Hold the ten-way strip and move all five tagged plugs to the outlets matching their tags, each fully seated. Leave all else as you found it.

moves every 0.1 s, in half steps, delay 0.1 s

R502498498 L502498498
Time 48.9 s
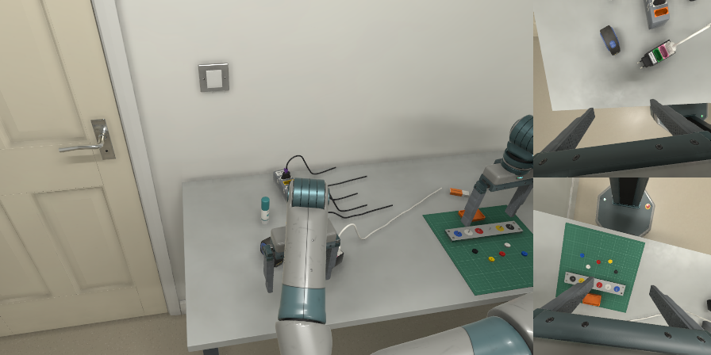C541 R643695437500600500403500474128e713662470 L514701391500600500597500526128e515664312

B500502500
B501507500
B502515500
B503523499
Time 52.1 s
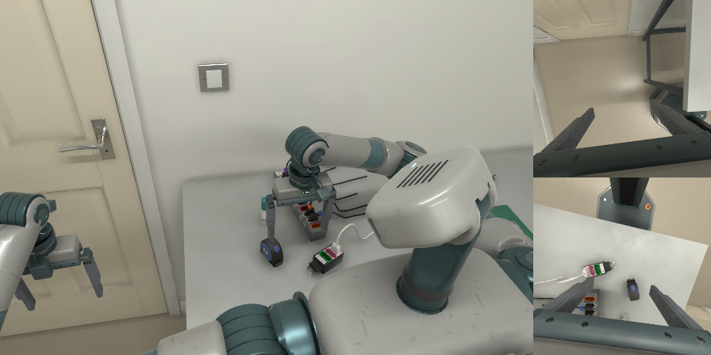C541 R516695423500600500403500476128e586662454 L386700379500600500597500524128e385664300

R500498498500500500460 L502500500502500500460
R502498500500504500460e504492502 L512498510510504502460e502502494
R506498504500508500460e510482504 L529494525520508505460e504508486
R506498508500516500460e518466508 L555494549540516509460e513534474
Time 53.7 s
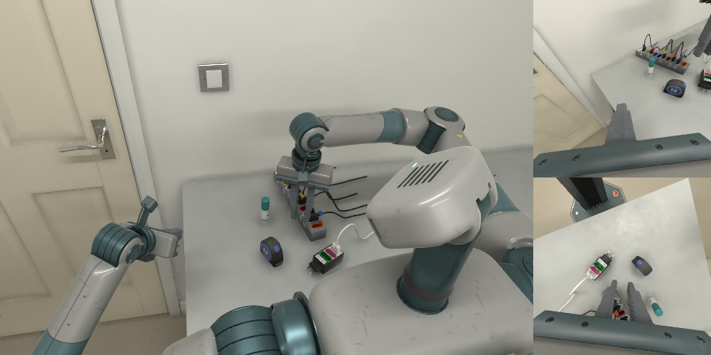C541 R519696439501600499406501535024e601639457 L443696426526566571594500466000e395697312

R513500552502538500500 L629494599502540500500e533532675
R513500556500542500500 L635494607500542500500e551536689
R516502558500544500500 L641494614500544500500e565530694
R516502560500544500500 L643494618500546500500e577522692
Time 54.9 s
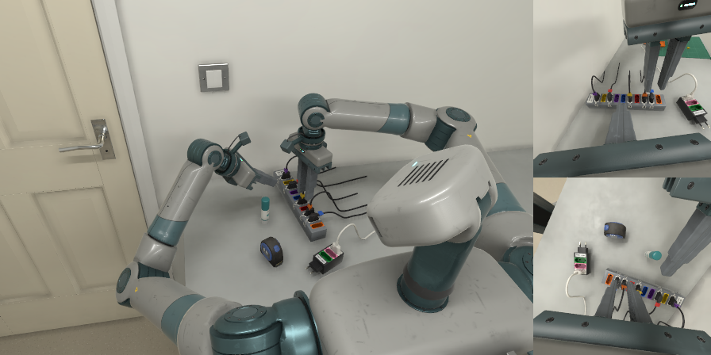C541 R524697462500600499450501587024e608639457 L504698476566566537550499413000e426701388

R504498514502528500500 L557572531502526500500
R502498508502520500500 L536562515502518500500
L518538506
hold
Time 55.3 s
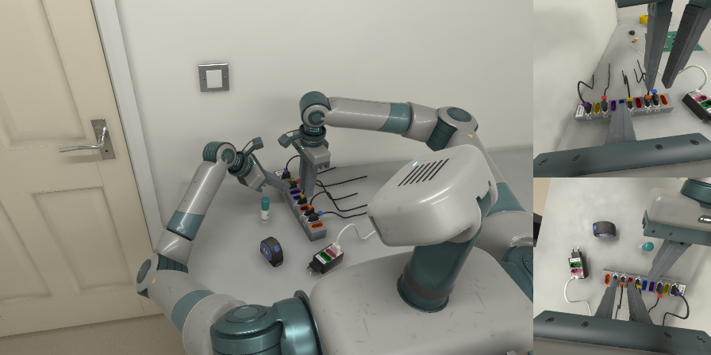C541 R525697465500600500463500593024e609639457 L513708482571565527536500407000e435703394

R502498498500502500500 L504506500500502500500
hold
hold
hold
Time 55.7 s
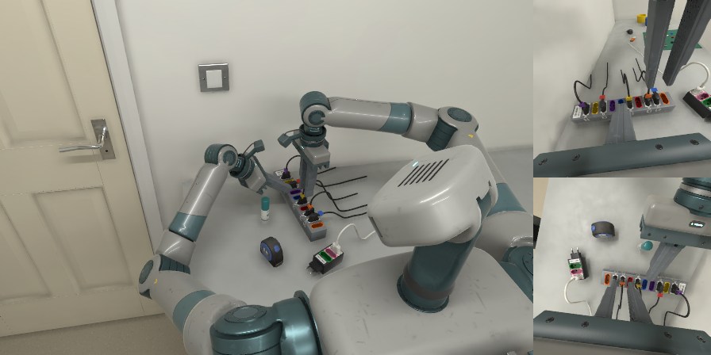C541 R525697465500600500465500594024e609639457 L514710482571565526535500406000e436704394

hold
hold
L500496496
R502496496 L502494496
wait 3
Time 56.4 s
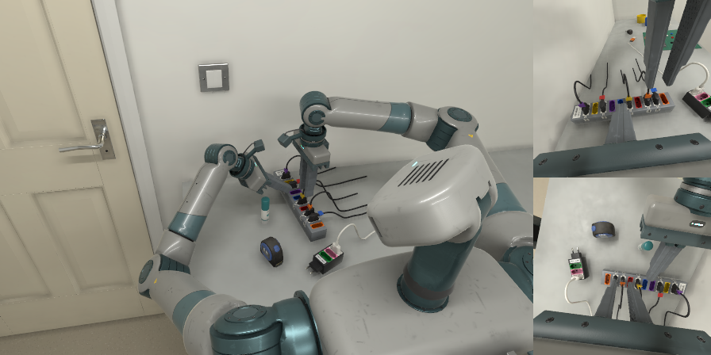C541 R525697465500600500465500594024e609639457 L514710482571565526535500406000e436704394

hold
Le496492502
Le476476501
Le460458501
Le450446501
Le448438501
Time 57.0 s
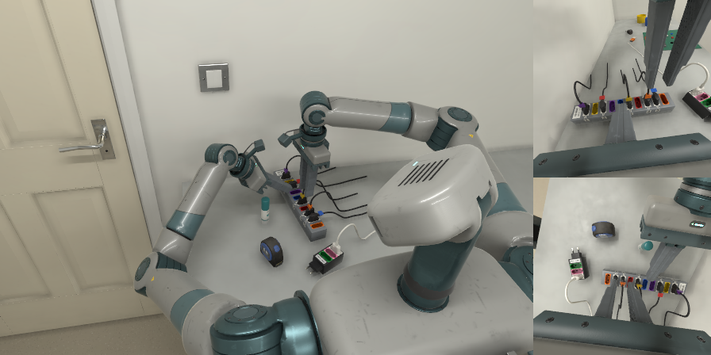C541 R525697465500600500465500594024e609639457 L514710482571565526535500406000e433701394

Le450434503
Le456436503
hold
hold
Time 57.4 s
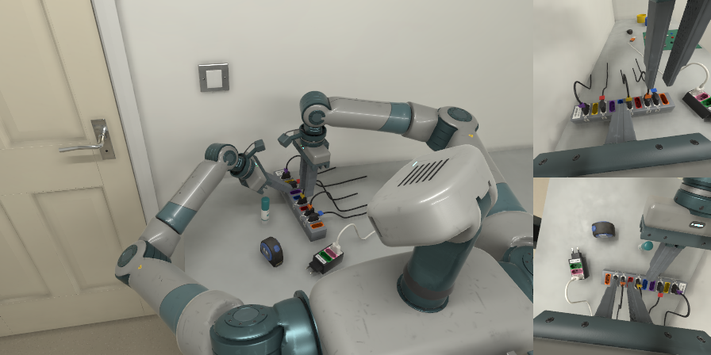C541 R525697465500600500465500594024e609639457 L514710482571565526535500406000e425691394

hold
hold
hold
R502510500 L506504500
R502526502 L512512504
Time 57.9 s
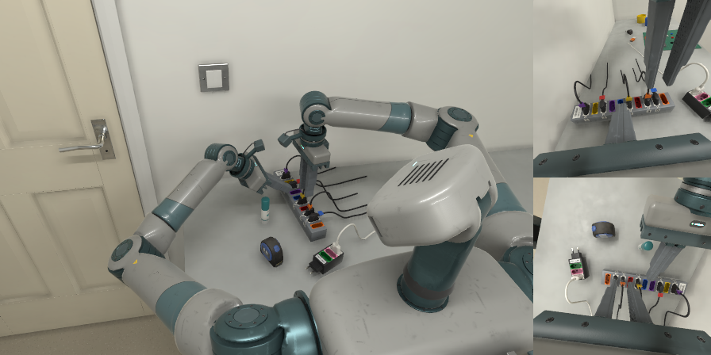C541 R525697465500600500465500594024e609639457 L514710482571565526535500406000e423689394

R504548504 L524528511
R508566508 L532542515500500502500
R516576512 L532548515
R524576511e520542499 L524548511
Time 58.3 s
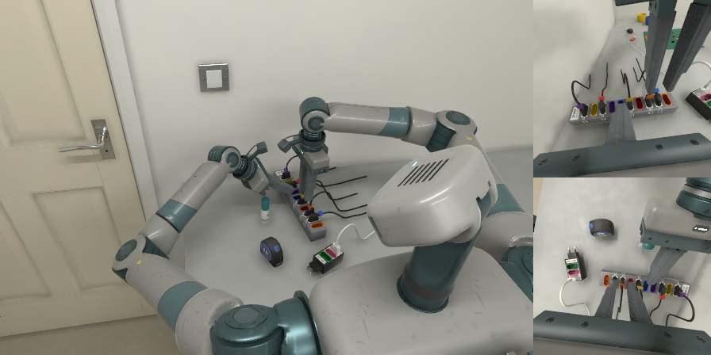C541 R525704466500600500465500594024e610645457 L518714484571565526535500406000e427691396

R528564511 L516540506e516516504
R526548507 L508536502
R518528506 L502532500
R510514502 L500534498
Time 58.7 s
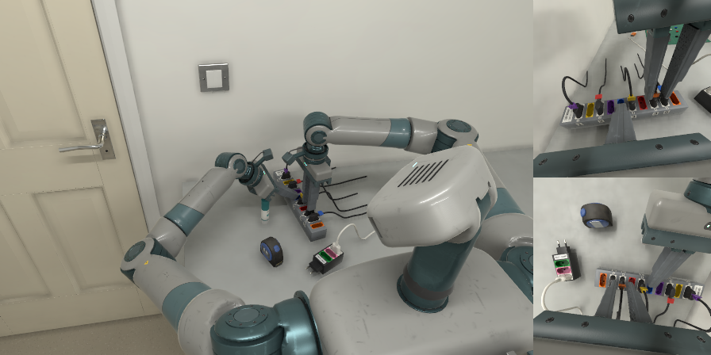C541 R529714468500600500465500594024e614649457 L520720485571565526535500406000e429693396

L500536498
hold
hold
hold
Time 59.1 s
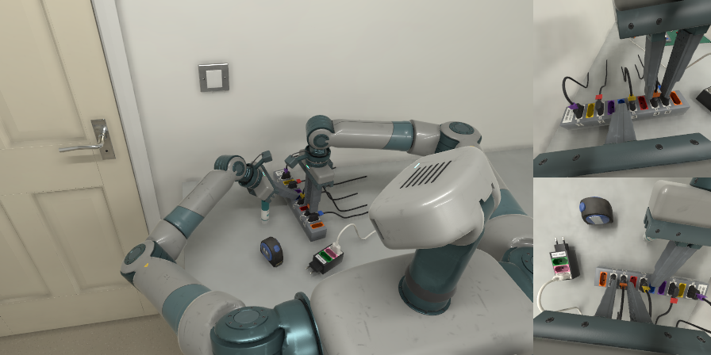C541 R530716468500600500465500594024e614649457 L520720485572564528535501406000e429694396

hold
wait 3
R500500504
hold
hold
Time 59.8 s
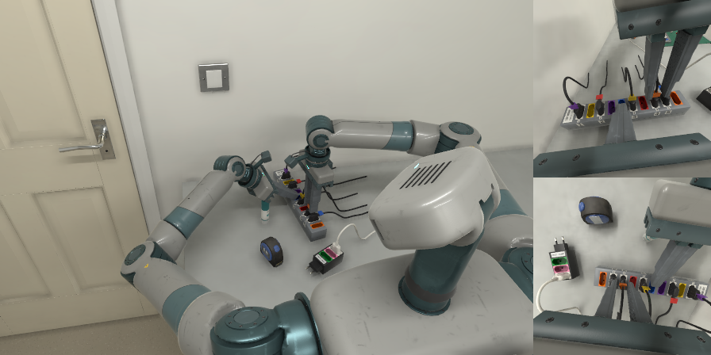C541 R530716468500600500465500594024e614649457 L520720485572563528535501406000e429694396

hold
hold
R500500502500500500494
R500502502
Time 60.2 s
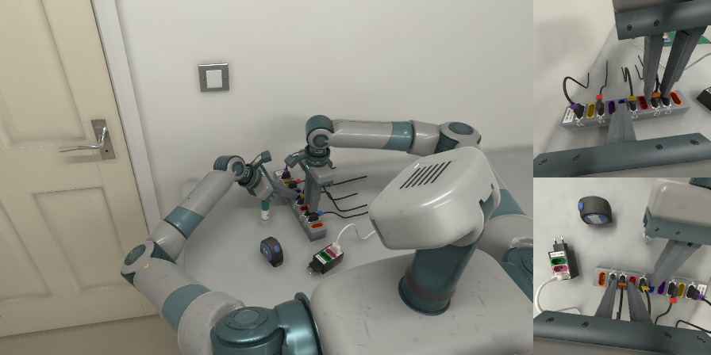C541 R530716468500600500465500594023e614649457 L520720485572563528535501406000e429694396

R500510502
R500518500
R502528500
R502530500
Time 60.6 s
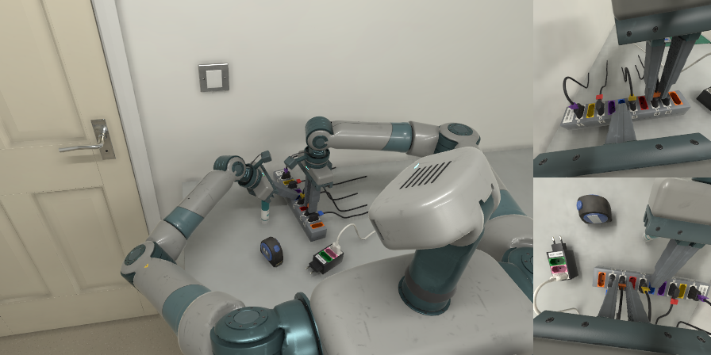C541 R530717468500600500465500594018e614650457 L520720485572563528535501406000e429694396

R502526500
hold
hold
hold
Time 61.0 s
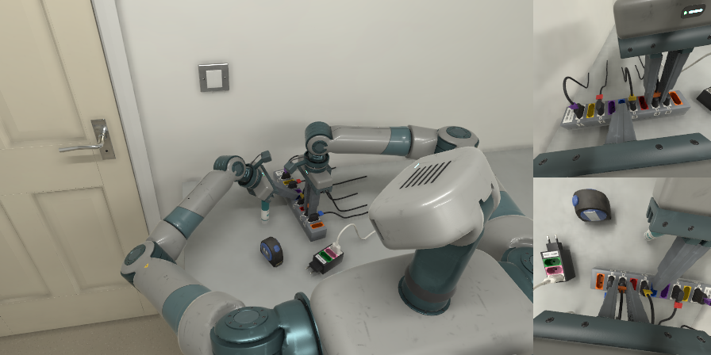C541 R530721468500600500465500594018e614652457 L520720485572563528535501406000e429694396

R500502500500500500482
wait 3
R500500500
R500494500
R500484500
R500474500
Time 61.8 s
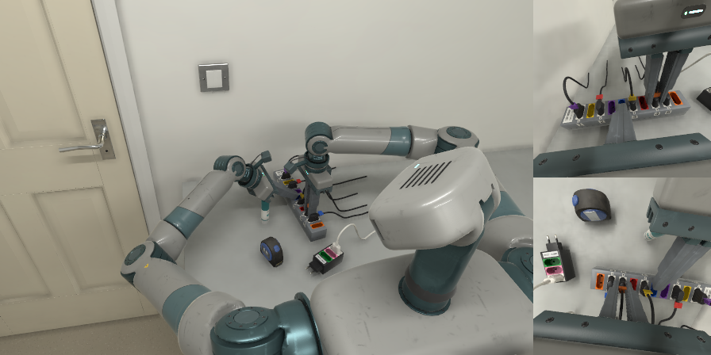C541 R530721468500600500465500594016e614652457 L520720485572563528535501406000e429694396

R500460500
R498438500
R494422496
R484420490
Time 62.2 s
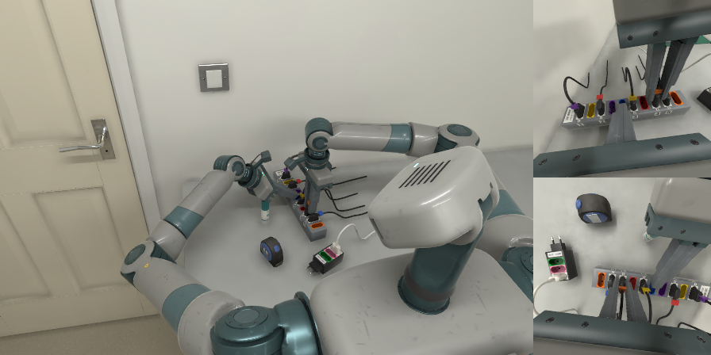C541 R530716468500600500465500594016e614650457 L520720486572563528535501406000e429694396

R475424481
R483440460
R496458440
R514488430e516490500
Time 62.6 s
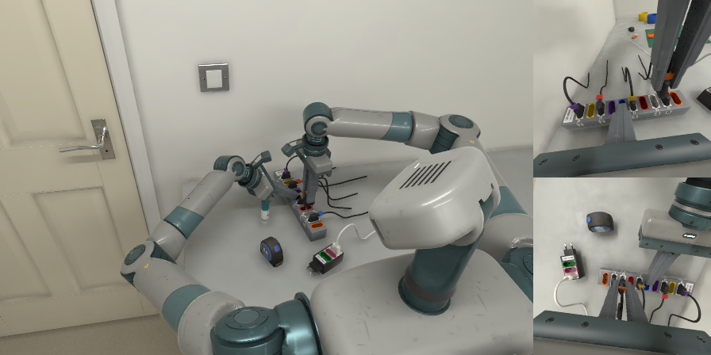C541 R527704466500600500465500594016e611644457 L520720486572563528535501406000e429694396

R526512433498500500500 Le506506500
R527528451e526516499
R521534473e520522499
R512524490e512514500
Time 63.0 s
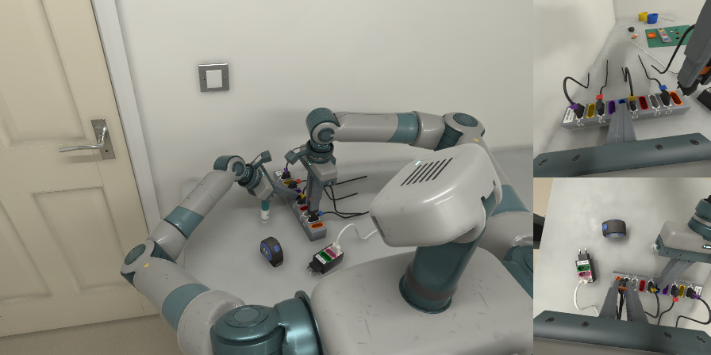C541 R530704455500600501465499594016e614643457 L520720486572563528535501406000e429694395

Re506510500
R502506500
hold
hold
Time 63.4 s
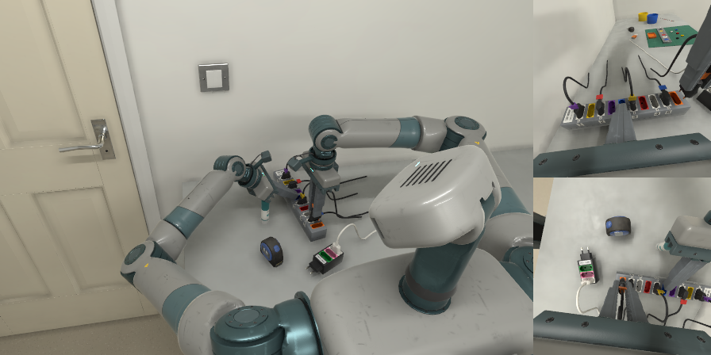C541 R531707454500600500465500594016e615645457 L520720486572563528535501406000e429694395

hold
hold
R510506506498500508500
R516512510494500514500
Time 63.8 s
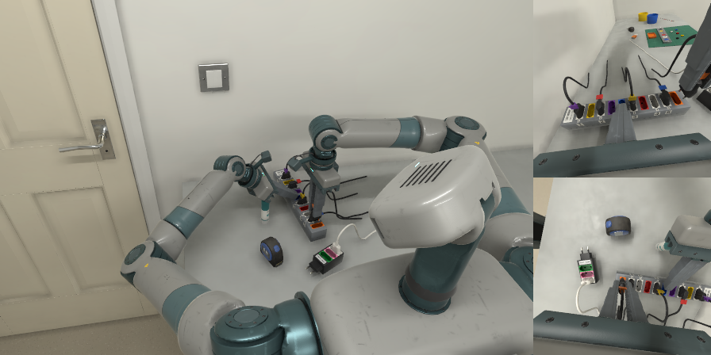C541 R531707454500600500465500594016e615645457 L520720486572563528535501406000e429694395

R520520511493500520500
R516524510493500520500
R510530506494500516500
R504532502
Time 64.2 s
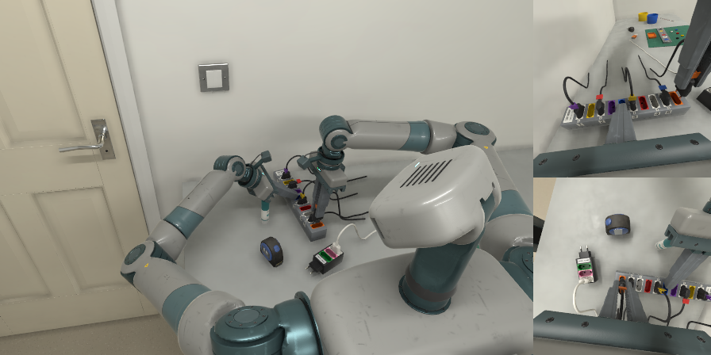C541 R533709455492600497465500594016e623649455 L520720486572563528535501406000e429694395

R502534500
R500532500
R502532502
R502530502
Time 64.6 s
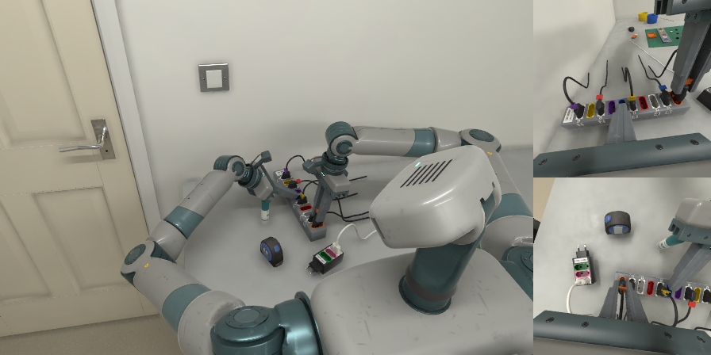C541 R534714456488599495465500594016e627653455 L520720486572563528535501406000e429694395

R502522500
R500514500
hold
hold
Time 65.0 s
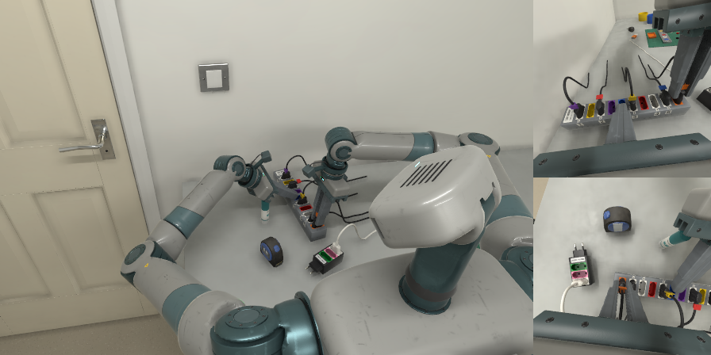C541 R534718456487599496465500594016e627656454 L520720486572563528535501406000e429694395

hold
R500516500
R500526500
R500536502
R500540502
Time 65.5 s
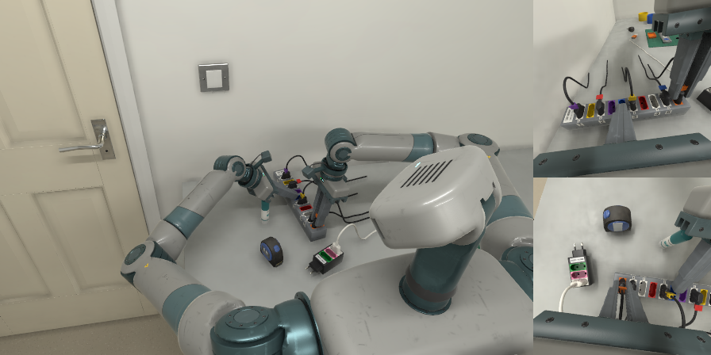C541 R534719456488599496465500594016e627656454 L520720486572563528535501406000e429694395

R502536502
hold
R502528502
hold
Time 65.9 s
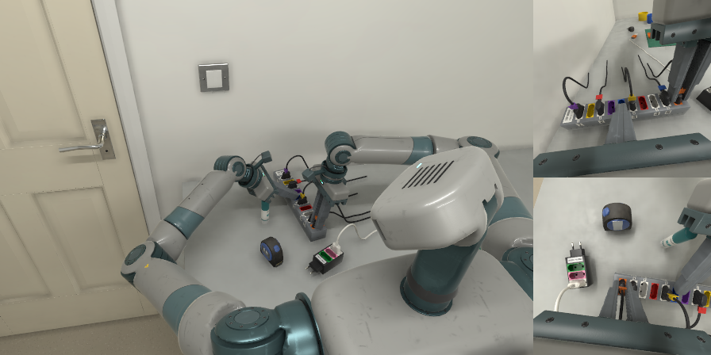C541 R534721456487599496465499594016e627658454 L520720485572563528535501406000e429694396

hold
R502512500e496496502
R502500498500500498510
R502496498500500498503
R502492500
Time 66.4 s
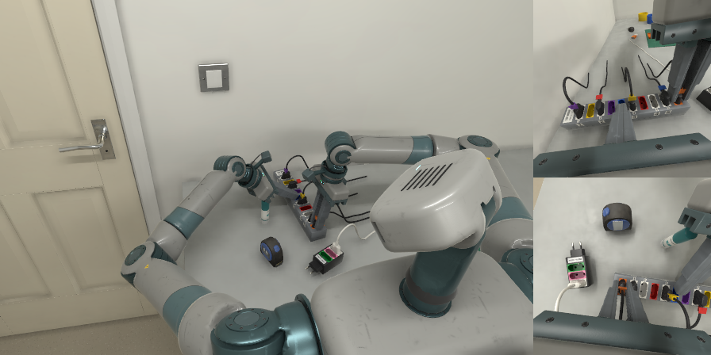C541 R534721455487599495464500593025e627657454 L520720485572563528535501406000e429695396

R504472504
R502450504
R492424500
R476416493
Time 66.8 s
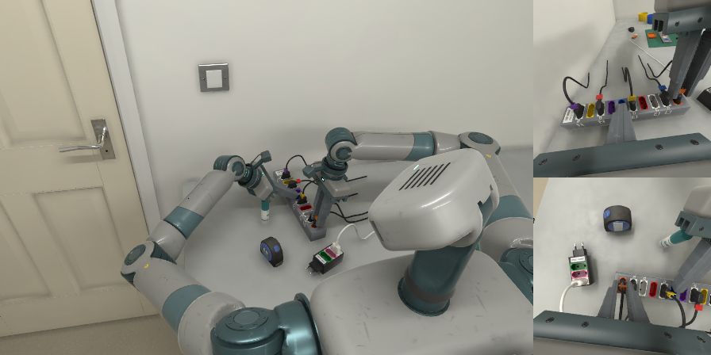C541 R534717456488599495465500594019e627655454 L520720486572563528535501406000e429695396

R462430493500500498500
R454450501500500494503
R455476529502500492500
R458492563502500492500
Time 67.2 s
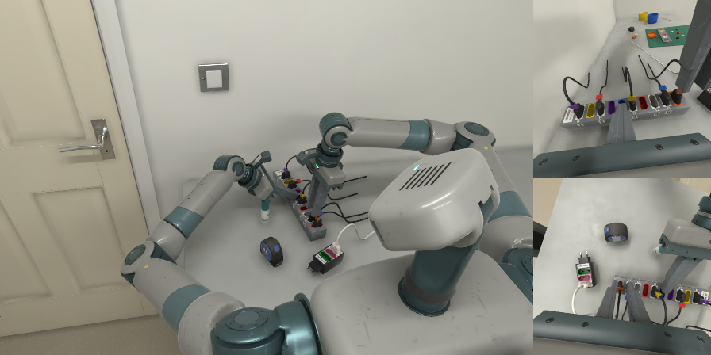C541 R529706455489599496465500594022e622649456 L520720486572563528535501406000e429695396

R459502599504500492500
R457506623504500494500e426488506
R455508635504500494500
R456508641504500494500
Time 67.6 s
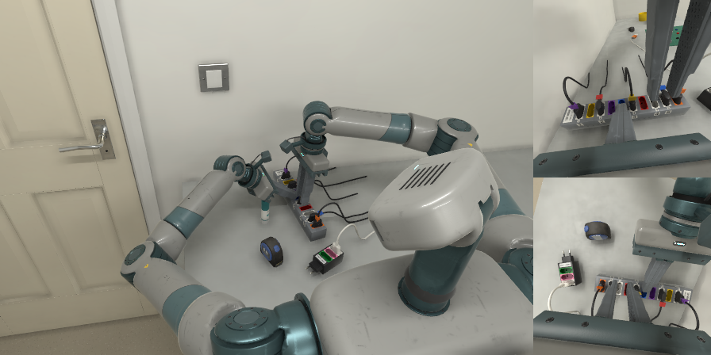C541 R522706470493600496465501594022e611647457 L520720486572563528535501406000e429695396

R459510635506500494500
R465512625506500492500
R485524602506500492500
R504538578506500494500
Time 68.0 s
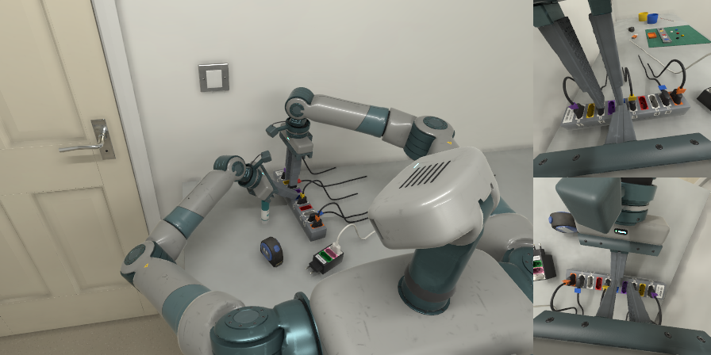C541 R515708492498600498465502594022e593645456 L520720486572563528535501406000e429694396

R519544550
R525542529504500498500
R520528515
hold
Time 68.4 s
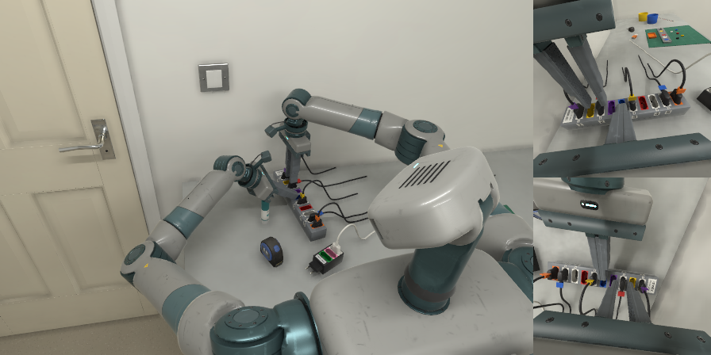C541 R518714498500600499465501594022e591648456 L520720486572563528535501406000e429694396

hold
hold
R502502500
hold
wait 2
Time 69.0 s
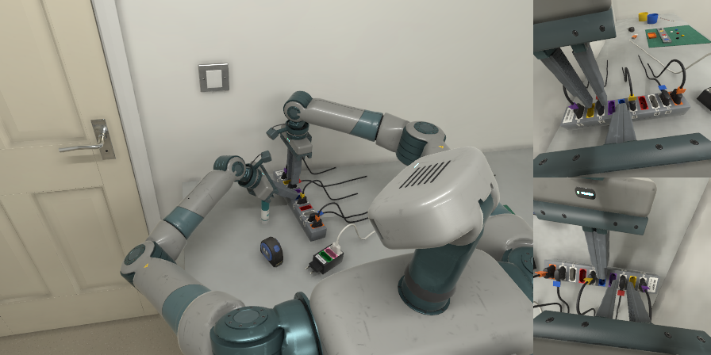C541 R519715499500600500465500594022e592649456 L520720486572563528535501406000e429694396

R502502500
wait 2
R500514500
R500524500
R500534500e496514498
R500534500
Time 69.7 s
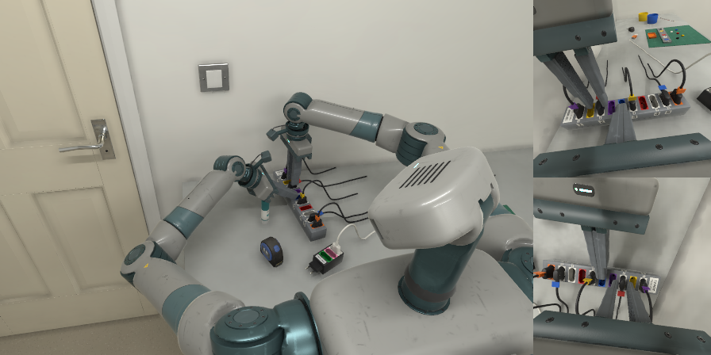C541 R519717499500600500465500594022e592650456 L520720486572563528535501406000e429694396

R500526500
hold
hold
hold
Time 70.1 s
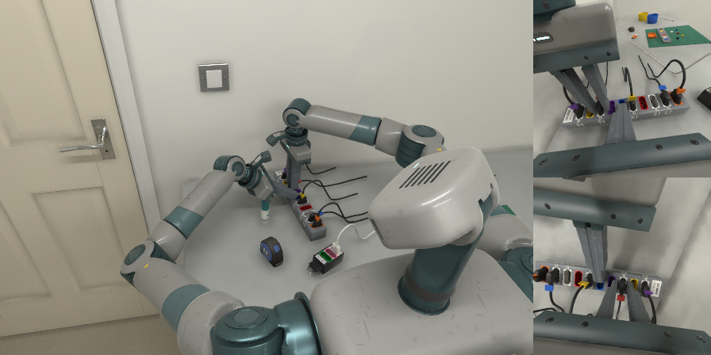C541 R518721499500600500465500594022e592652456 L520720486572563528535501406000e429694396

R502502500500500500478
hold
hold
hold
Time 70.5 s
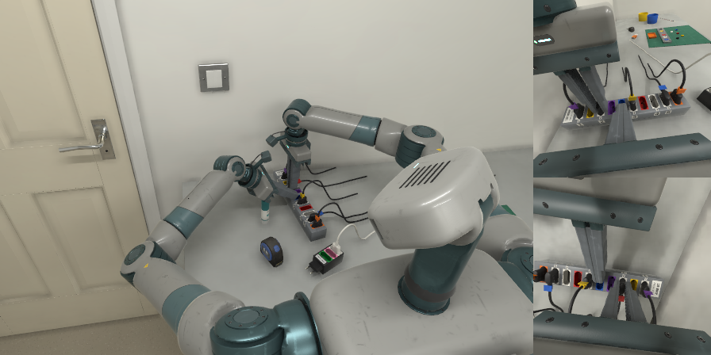C541 R518721499500600500465500594013e592652456 L520720486572563528535501406000e429694396

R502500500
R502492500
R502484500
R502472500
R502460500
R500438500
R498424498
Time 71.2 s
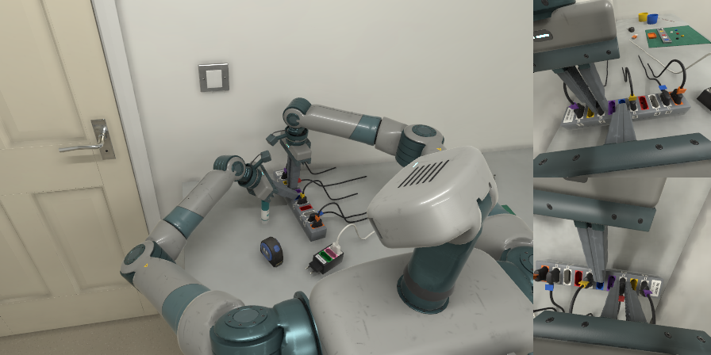C541 R518720499500600499465500594012e592651456 L520720486573563528535501406000e429694395

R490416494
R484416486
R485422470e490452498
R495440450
